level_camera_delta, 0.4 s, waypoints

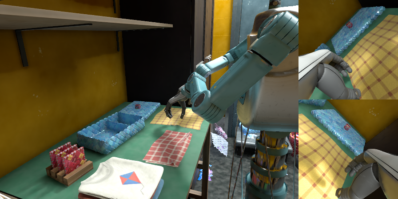R 204 404 1217, -1 100 0, -92 0 39, 43, tips 15 18 124, 21 76 125, 4 76 125. L 124 408 1003, 0 100 -1, 92 0 -39, 43, tips 15 -18 124, 21 -76 126, 4 -76 125. Base. Camera 1258, -1 30 96, 100 5 0

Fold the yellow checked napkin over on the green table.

R503540497500501500499t500499500i500501500m500500500 L492539505500501501501t500500500i500500499m500500500
